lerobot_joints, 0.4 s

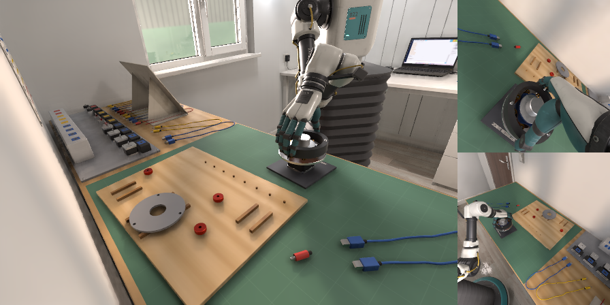R joints 27 2 101 -23 -98 35, 521 -309 88, 0 0 -100, 72 -69 0, 96, tips 17 -24 117, 21 113 119, 4 113 122, -12 110 120, -28 106 100. Torso joints 353. Base. Camera 1091 -485 387, -88 -5 -48, 0 100 -9
{"j1.pos": 27.4, "j2.pos": 1.6, "j3.pos": 101.0, "j4.pos": -23.3, "j5.pos": -97.6, "j6.pos": 34.5, "grip.pos": 100, "thumb_x.pos": 17.0, "thumb_y.pos": -24.3, "thumb_z.pos": 116.9, "index_x.pos": 21.3, "index_y.pos": 113.3, "index_z.pos": 119.1, "middle_x.pos": 4.3, "middle_y.pos": 113.2, "middle_z.pos": 122.0, "ring_x.pos": -12.1, "ring_y.pos": 109.6, "ring_z.pos": 120.1, "little_x.pos": -27.8, "little_y.pos": 106.4, "little_z.pos": 100.5, "t1.pos": 352.7, "forward.pos": 0.0, "left.pos": 0.0, "turn_left.pos": 0.0}

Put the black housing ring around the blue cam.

{"j1.pos": 26.4, "j2.pos": 1.6, "j3.pos": 100.4, "j4.pos": -23.2, "j5.pos": -96.1, "j6.pos": 35.1, "grip.pos": 100, "thumb_x.pos": 11.8, "thumb_y.pos": -16.8, "thumb_z.pos": 118.8, "index_x.pos": 19.8, "index_y.pos": 94.5, "index_z.pos": 124.8, "middle_x.pos": 5.3, "middle_y.pos": 99.2, "middle_z.pos": 124.1, "ring_x.pos": -10.3, "ring_y.pos": 102.2, "ring_z.pos": 122.0, "little_x.pos": -27.8, "little_y.pos": 106.4, "little_z.pos": 100.4, "t1.pos": 352.8, "forward.pos": 0.1, "left.pos": 0.1, "turn_left.pos": 0.0}
